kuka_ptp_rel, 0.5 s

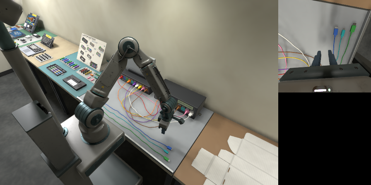R joints 2 42 -52 124 54 41 -14, 355 -283 85, 0 0 -100, -98 -21 0, 24. Torso joints 543. Base. Camera -180 -532 890, 58 49 -66, 64 -77 -1

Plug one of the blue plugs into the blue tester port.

PTP_REL {A1 10.40, A2 6.59, A3 0.88, A4 -4.92, A5 4.82, A6 1.81, A7 0.60}
